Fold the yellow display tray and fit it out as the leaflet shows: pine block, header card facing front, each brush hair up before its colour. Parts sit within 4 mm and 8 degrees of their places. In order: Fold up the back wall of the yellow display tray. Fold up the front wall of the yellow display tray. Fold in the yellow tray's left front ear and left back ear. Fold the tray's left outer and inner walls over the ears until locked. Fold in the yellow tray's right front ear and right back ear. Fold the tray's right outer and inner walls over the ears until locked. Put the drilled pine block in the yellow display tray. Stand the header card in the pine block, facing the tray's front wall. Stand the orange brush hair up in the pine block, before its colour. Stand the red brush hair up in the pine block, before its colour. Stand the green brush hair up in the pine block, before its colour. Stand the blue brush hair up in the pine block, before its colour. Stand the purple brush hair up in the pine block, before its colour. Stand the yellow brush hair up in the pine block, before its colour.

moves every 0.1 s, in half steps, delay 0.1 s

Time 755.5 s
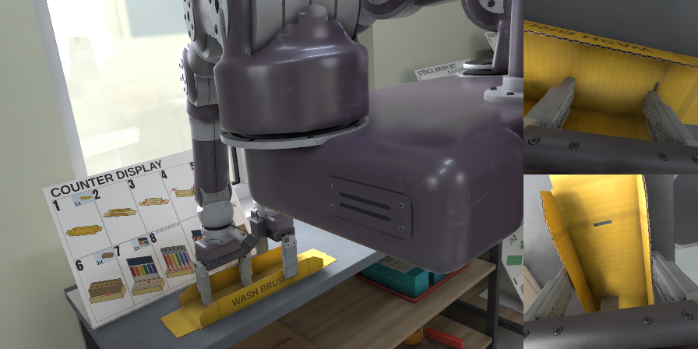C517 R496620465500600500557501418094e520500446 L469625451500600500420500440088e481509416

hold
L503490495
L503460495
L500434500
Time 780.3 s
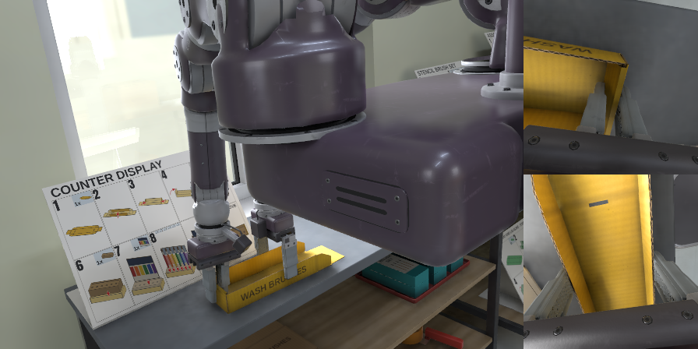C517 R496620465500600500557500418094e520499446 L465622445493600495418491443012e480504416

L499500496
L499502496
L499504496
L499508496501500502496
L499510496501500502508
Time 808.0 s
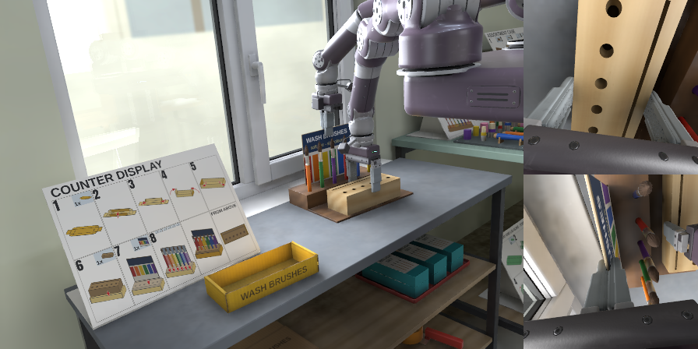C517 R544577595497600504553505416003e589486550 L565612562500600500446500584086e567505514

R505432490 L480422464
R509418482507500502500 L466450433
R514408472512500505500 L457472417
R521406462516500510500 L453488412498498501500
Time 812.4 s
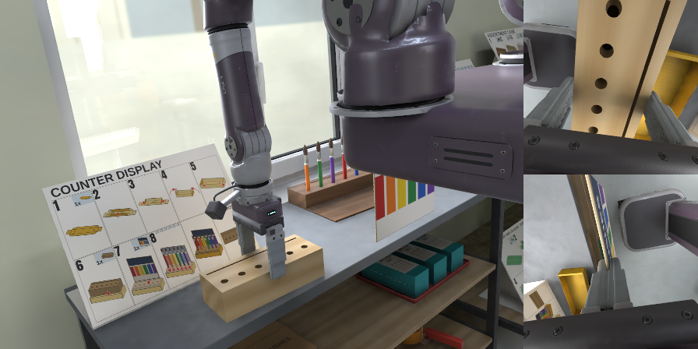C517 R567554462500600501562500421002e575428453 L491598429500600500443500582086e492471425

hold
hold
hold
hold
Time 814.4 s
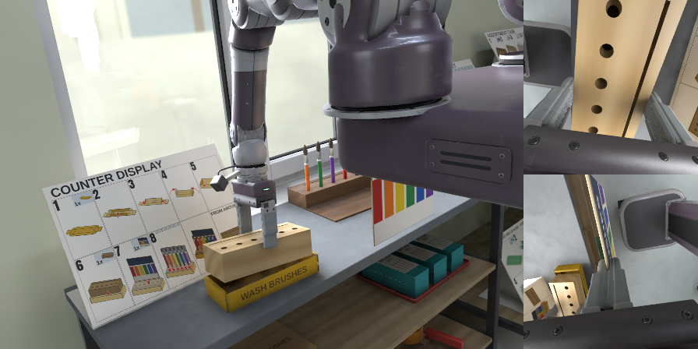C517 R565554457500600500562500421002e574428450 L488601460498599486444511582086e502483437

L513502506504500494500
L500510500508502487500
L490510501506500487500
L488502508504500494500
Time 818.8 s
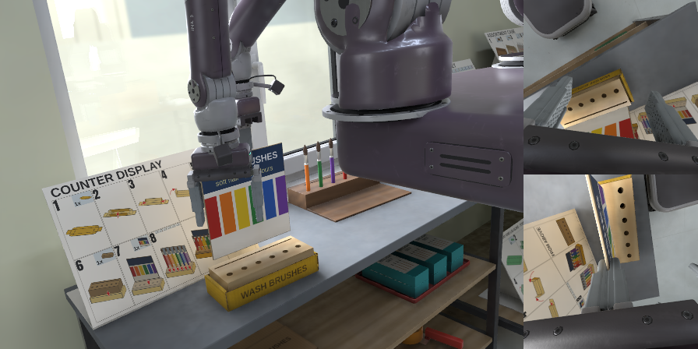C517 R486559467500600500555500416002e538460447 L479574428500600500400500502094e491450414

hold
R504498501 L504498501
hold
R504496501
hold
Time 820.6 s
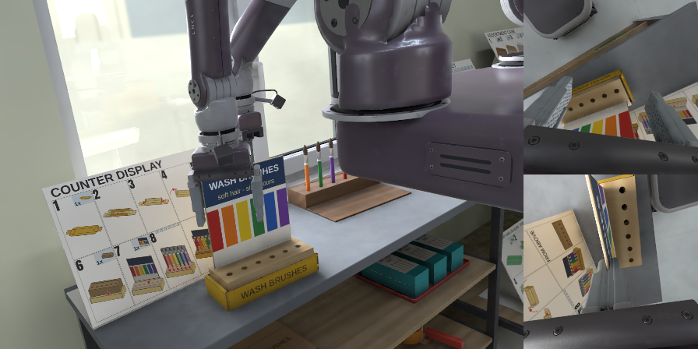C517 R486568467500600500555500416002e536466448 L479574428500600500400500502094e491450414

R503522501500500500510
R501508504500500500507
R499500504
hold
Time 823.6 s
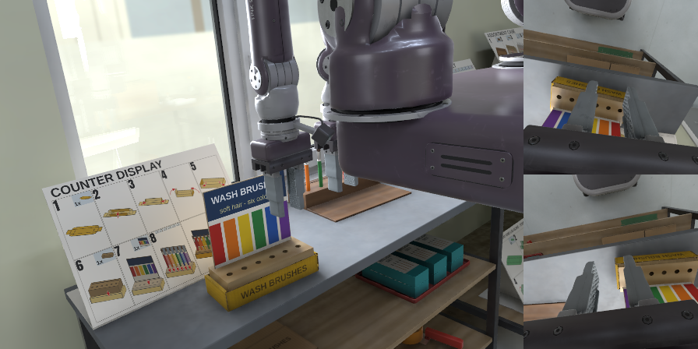C517 R533572450500600500422500437034e548446444 L505572427500600500422500438035e508445418

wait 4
R501500497 B501498500
B503491500
B506482500
B509473500
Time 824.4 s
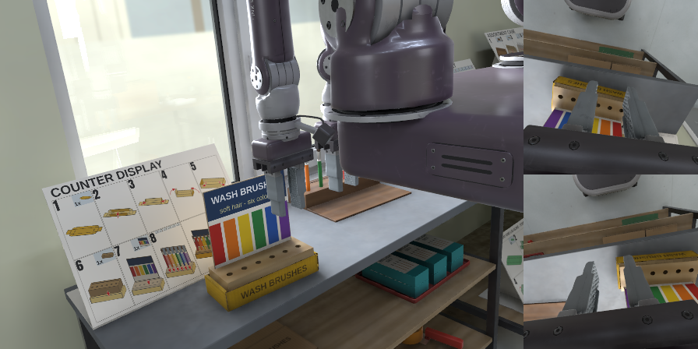C517 R534572451500600500422500437034e549446445 L505572429500600501422501438035e509445420

R506498506 B512464500
B515456500
B517450499
B519445499
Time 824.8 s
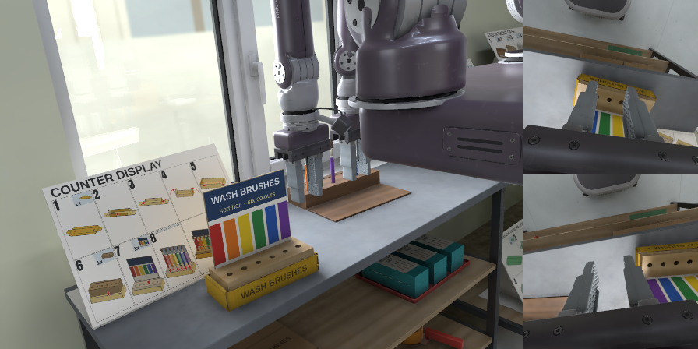C517 R544571467500600500422500437034e557446459 L516572444500600500422500438035e518445434

B520441500
B521437500
B521437500
B521438500
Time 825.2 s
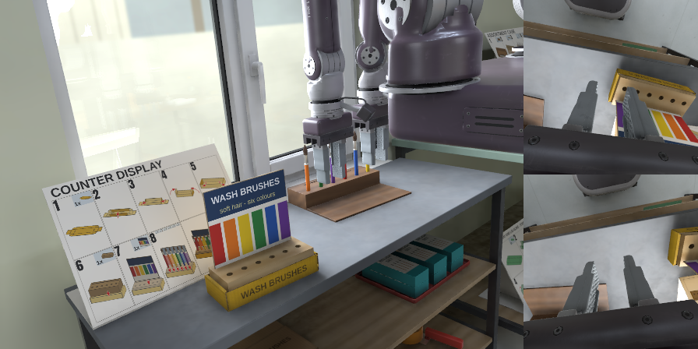C517 R560572491500600500422500438034e572446482 L531572468500600500422500438035e533445457

B521438499
B520442499
B518447500
B516453500
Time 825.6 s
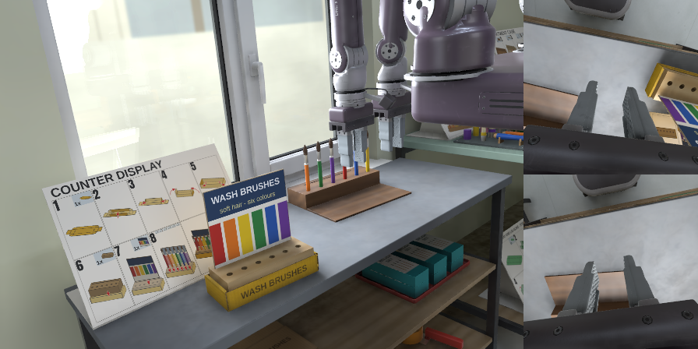C517 R575572515500600500422500438034e588446506 L547572492500600500421500438035e549445481

B514460500
B511468500
B508476500
B505485500
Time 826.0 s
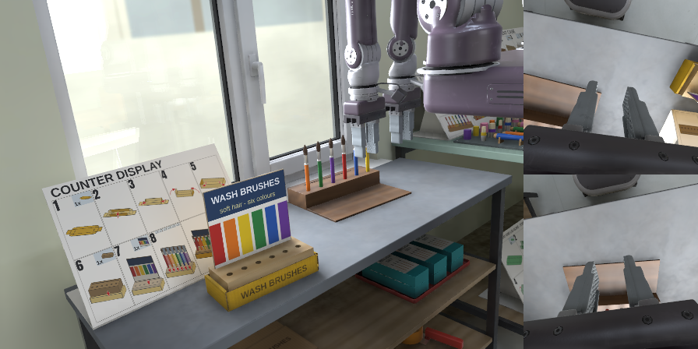C517 R585572529499600500422499438034e598446522 L556572507500600500421500438035e559445497

hold
hold
R494500500 L494500500 B500500500
R482510535500502500500 L480510536500502500500
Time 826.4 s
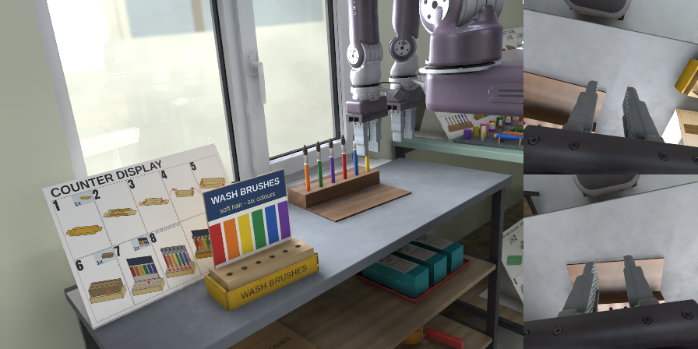C517 R586572531500600500422500438034e601446525 L557572509500600500421500438035e561445500

R469520573500506500500 L463520575500504500500
R461526588500506500500 L452524591498506501500
R459524587500506500500 L449524590500506500500
R459522582502506499500 L450522586503506501500
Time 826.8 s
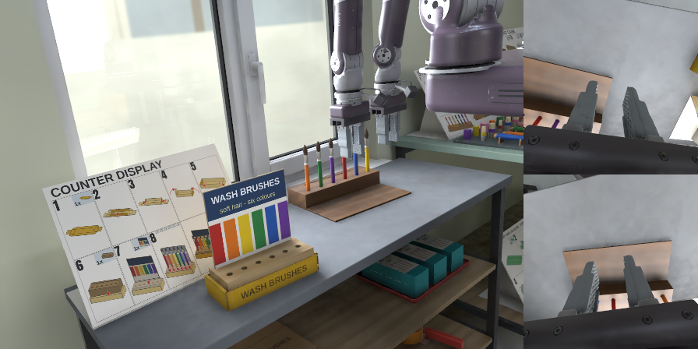C517 R579576546500600499420500440034e599452534 L549576525500600499419500441035e558451505

R461522580503506501500 L451520583503504501500
R461524580503506501500 L452520585503504501500
R460524584503506501500 L451522589501506502500
R459524587503504501500 L451524589501506502500
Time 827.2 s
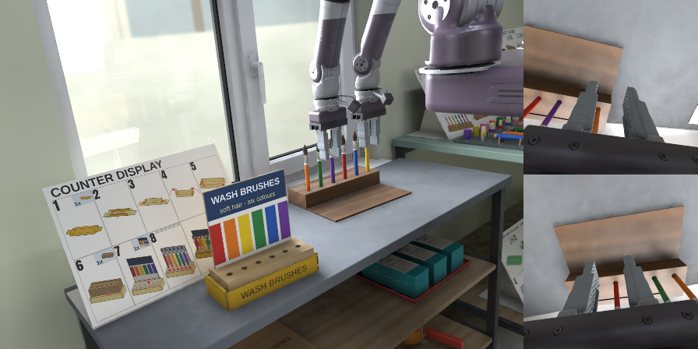C517 R569582564500600499417500444034e598463544 L537581544501600500417500444035e553463511

R461522580503504501500 L455522582503504501500
R477512547 L472512549
R494502513503502501500
hold
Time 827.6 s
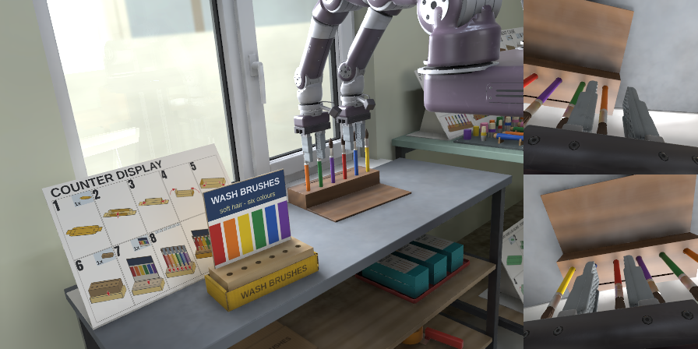C517 R563586578500600500416500446034e598474550 L529585558500600499416500446035e550477515

L503496497
hold
hold
R501500502 L500500500
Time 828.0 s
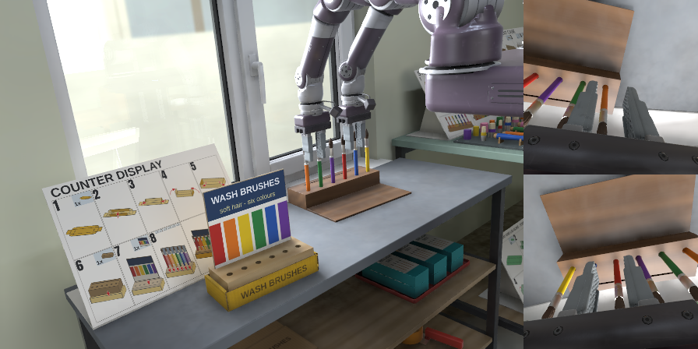C517 R563586578500600500415500447034e598475550 L530585558500600500416500446035e550477515

R500498500 L500500500
hold
hold
hold
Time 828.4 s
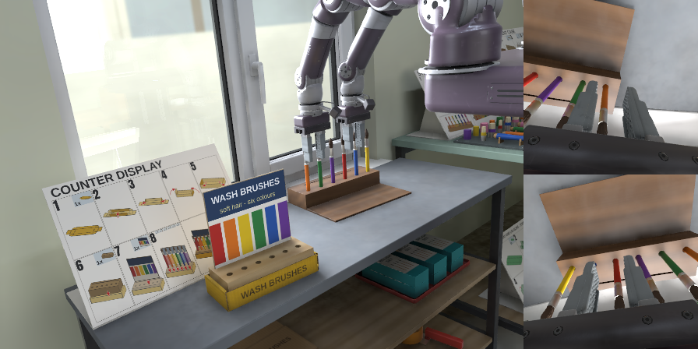C517 R562586578500600500415500447034e598475550 L529585558500600500416500446035e550477515

R486516521 L490512522500502500500
R470528543 L478526543
R467524548 L473524547
R473510540 L475510540
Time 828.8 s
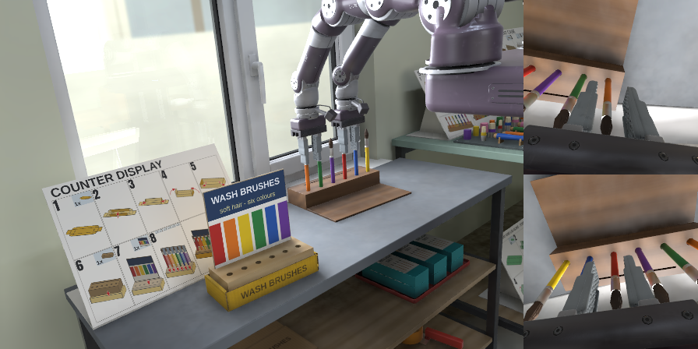C517 R558590584500600500415500447034e597482552 L526589564500600500415500447035e550485516

R486500521 L488502521
hold
hold
R501498497500500500475 L501496497500500500475
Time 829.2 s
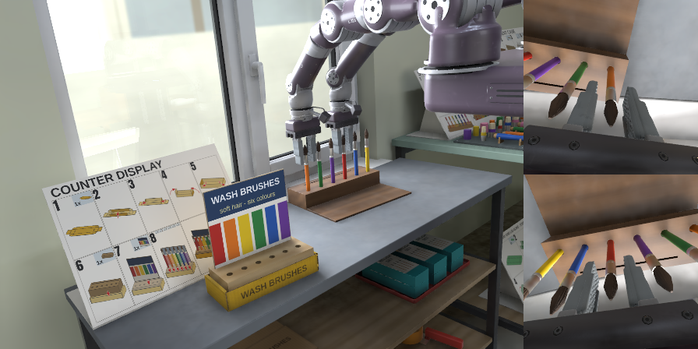C517 R555591588500600500415500447034e597489554 L523590569500600500415500447035e549493517

hold
hold
hold
hold
L503500497501500502496
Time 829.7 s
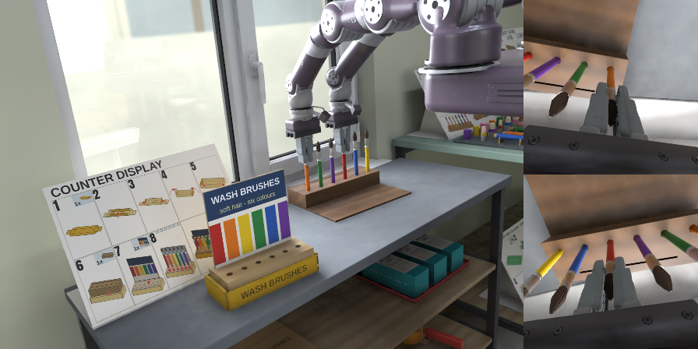C517 R555591589500600500415500447013e597490554 L523590569501600500415500447013e549494517

hold
L501500497500500500500
hold
hold
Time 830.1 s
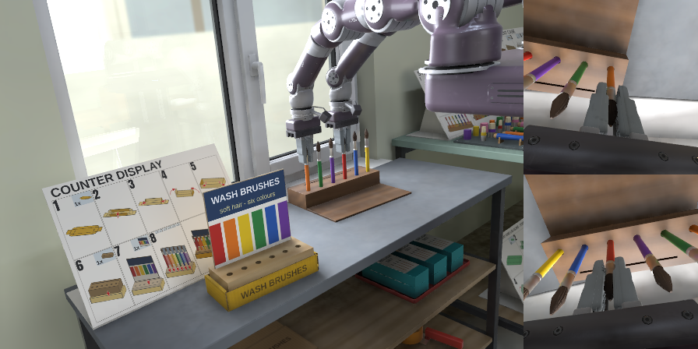C517 R555591589500600500415500447013e597490554 L524590569500600500415500447013e549493517

hold
hold
R503498497
R505498496
hold
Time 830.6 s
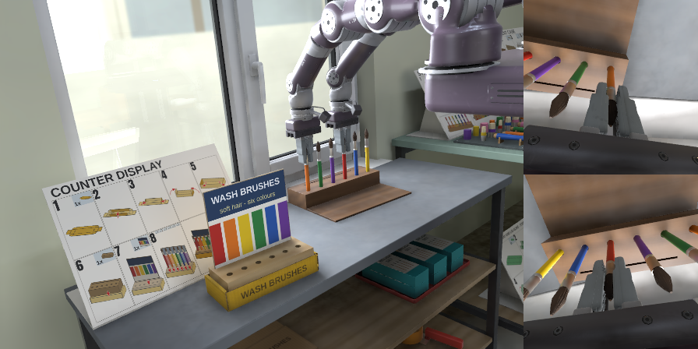C517 R555591588500600500415500447013e597490554 L523590569500600500415500447013e549494517

hold
hold
R502462499 L501464497
R501428497 L503428497
R503414491 L506410487
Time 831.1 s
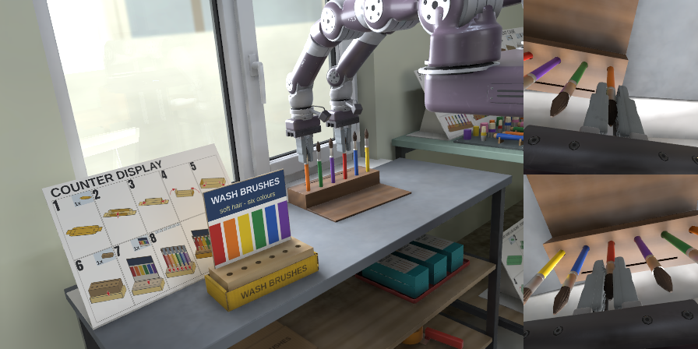C517 R555588588500600500415500447013e597486554 L523587569500600500415500447013e549491517

R510422478 L512420471
R519450448500498500500 L520450443499498498500
R526478418500496500500 L531480414497496499500
R532492404497496499500 L536494402498496501500
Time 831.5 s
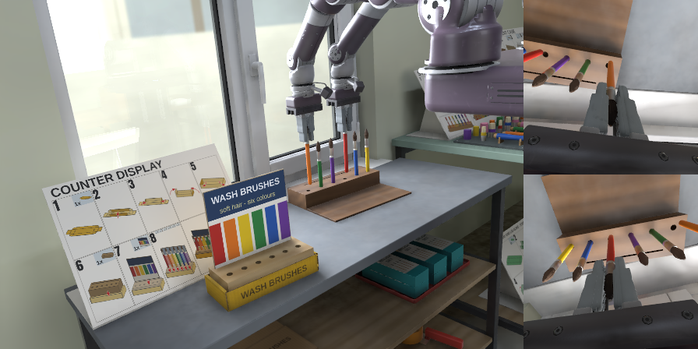C517 R557573583500600501416500446013e599469550 L526572562500600501416500446013e550471513

R534496403497496499500 L537496400499496498500
R534496403499496498500 L539496399499496498500
R534496403499496498500 L537496400
R534498403497496499500 L537498400497496499500
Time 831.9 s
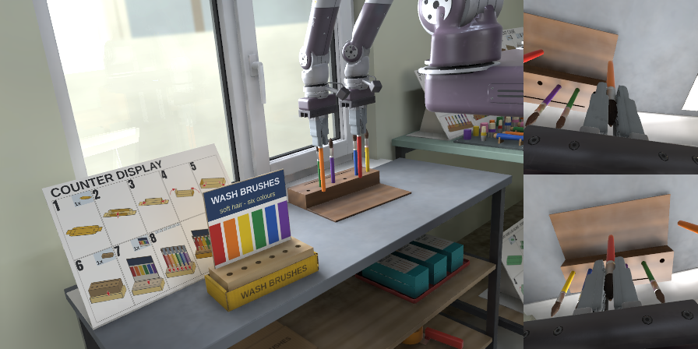C517 R564572562500600501417500444013e599458540 L534572541500600501417501444013e552456506

R534498403498496501500 L537498400
R534498403498496501500 L537498400498496501500
R534498403497496499500 L538498402498496501500
R534498403497496499500 L538498402500496500500
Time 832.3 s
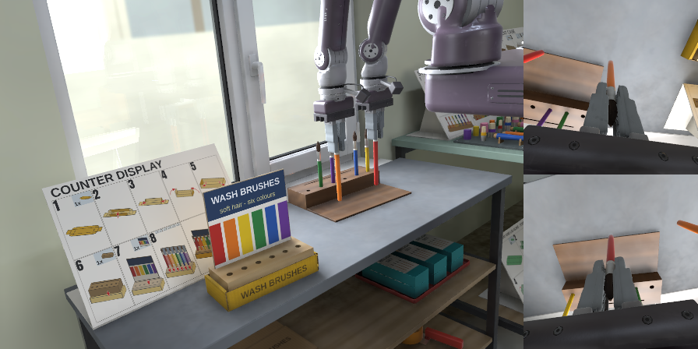C517 R571572541500600501419500441013e598451529 L541572519500600501419500441013e553448499

R534498403498496501500 L538498402499496498500
R534498403498496501500 L538498402497496499500
R532498410500496500500 L536498409499496498500
R521498443e492494463 L522498445e493498485
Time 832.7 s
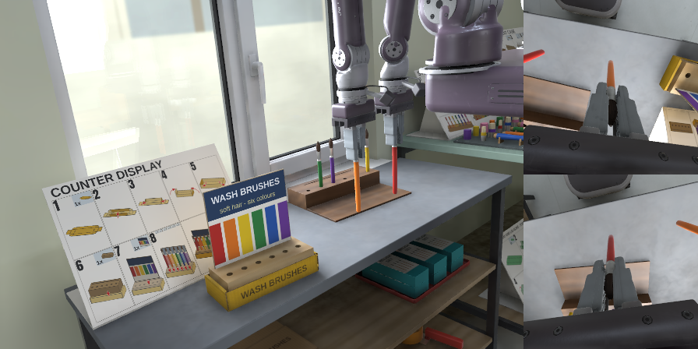C517 R579571520500600500421500439013e598447516 L549572497500600500421500439013e552445493

R508498480497498499500e494496489 Le496500501
R502500499 L503500501498500501500
hold
hold
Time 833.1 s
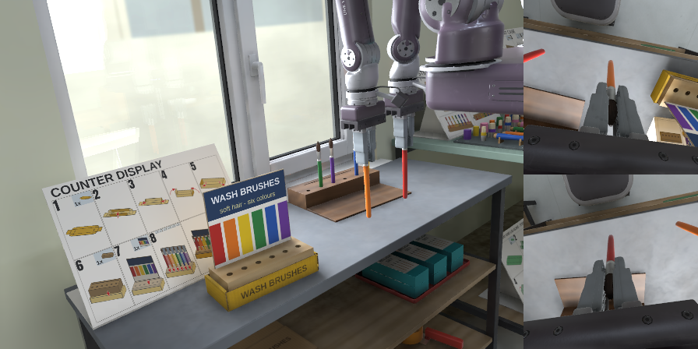C517 R581571513501600500422500438013e597446511 L552572490500600500421500438013e550445491

hold
hold
L503498497
R502498499 L503498497
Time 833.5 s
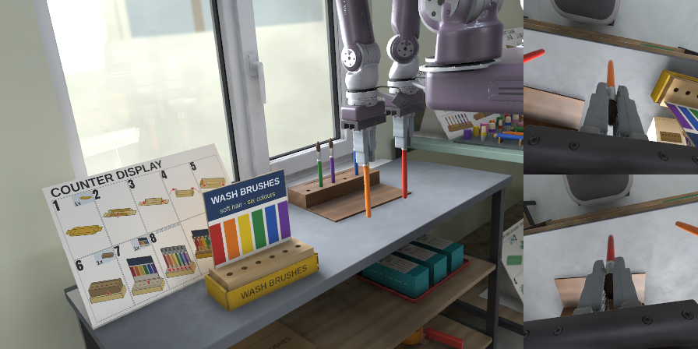C517 R581571513500600500422500438013e597446511 L552572490500600500421500438013e551445491

hold
L504498499
hold
hold
B500501500
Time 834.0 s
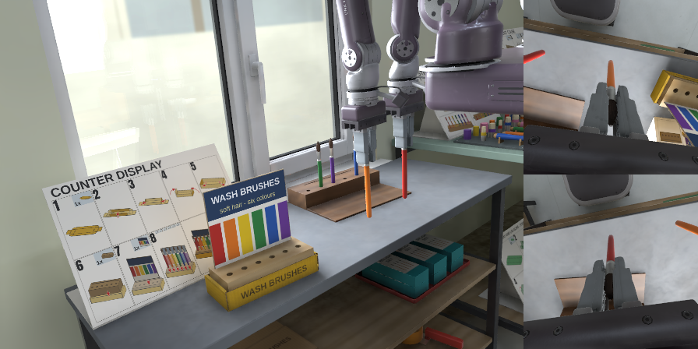C517 R581571513500600500422500438013e597446511 L552572490500600500421500438013e551445491

B499507500
B496517501
B494527501
R497498490 B492537501
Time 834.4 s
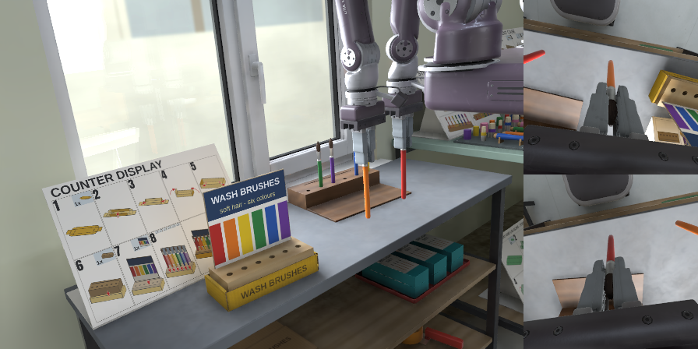C517 R579571511500600499422500438013e595446508 L550571488500600500421500438013e548445489

B491546502
B489553502
L499498498 B488558502
B488561502
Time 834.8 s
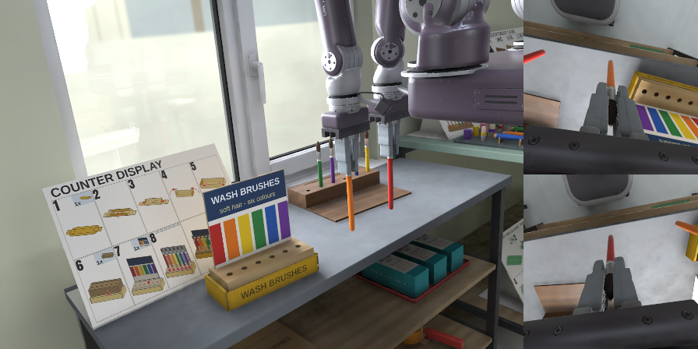C517 R568571497500600500422500437013e582446492 L539571474500600500422500438013e535445473

B487563502
B487562502
B487561502
B488558502
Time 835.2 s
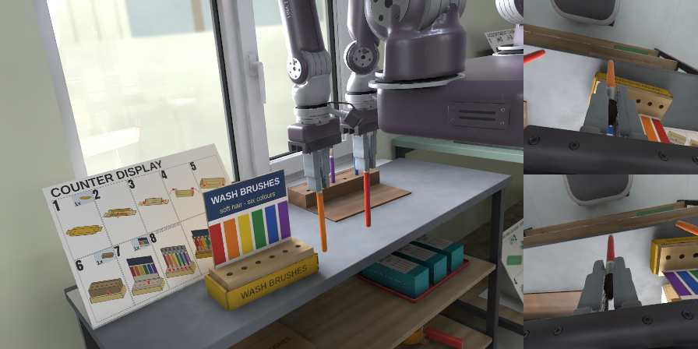C517 R547571473501600500423500437013e564446471 L519571449500600500422500437013e517445451

B490551502
B491544502
B492536501
B495527501
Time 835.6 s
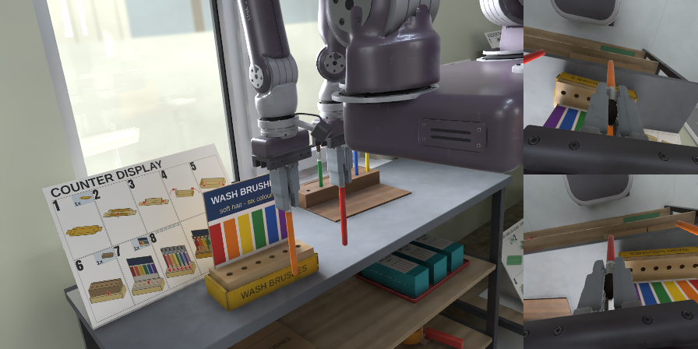C517 R532571454501600500423501436013e548446452 L503571430500600500423501437013e502445432

B497516501
hold
hold
hold
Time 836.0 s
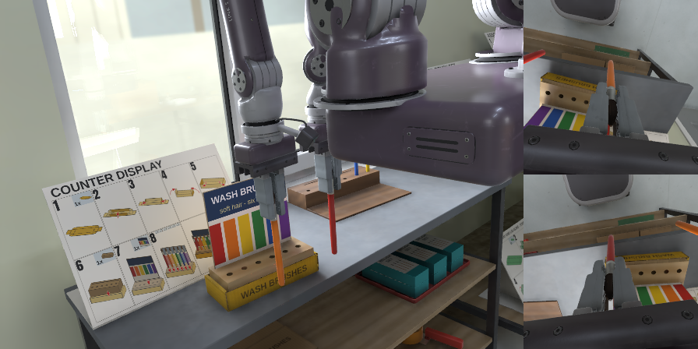C517 R526571447501600500423501436013e543446446 L498571424500600500423501437013e497445426

hold
hold
hold
hold
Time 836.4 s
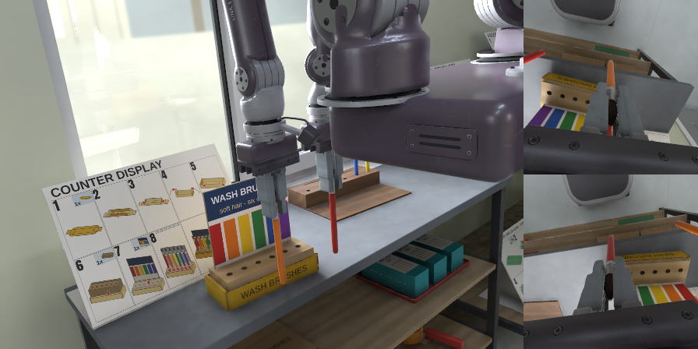C517 R527571448500600500423500436013e543446446 L499571424500600500423500437013e497445426

hold
R500498506500502500500 L500498506
R480502536500512500500 L478498535500506500500
R463504562501520502500 L454498567500510500500
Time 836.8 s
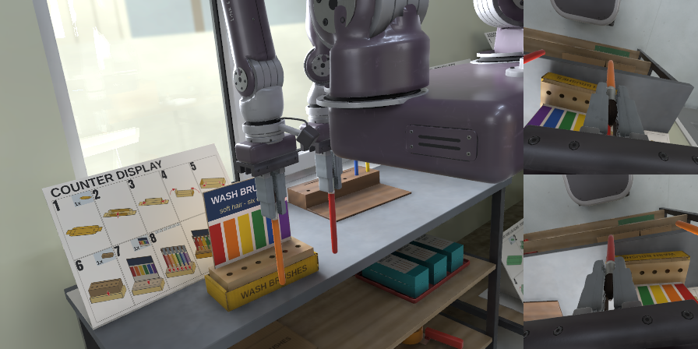C517 R527571448501600500423500437013e543446446 L498571425500600500423500437013e497445426

R474502548501514502500 L444500581501512502500
L443500584501510502500
L445500583501506502500
L451502575503504501500
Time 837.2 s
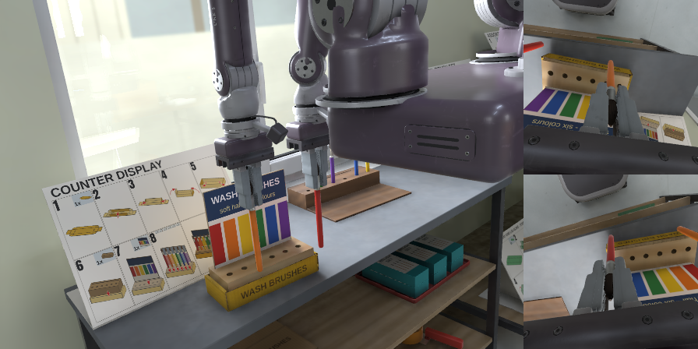C517 R521572458500600500417500444013e542448453 L486572441500600499418500443013e495446429

L470502545
L490500516
hold
R502498499500502500500
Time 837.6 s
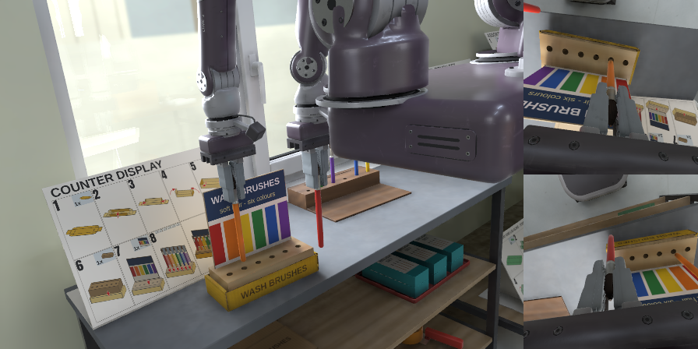C517 R521572457500600500417500444013e543448452 L479572452500600500417500445013e494450432

hold
hold
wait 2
R503500501
L503498501
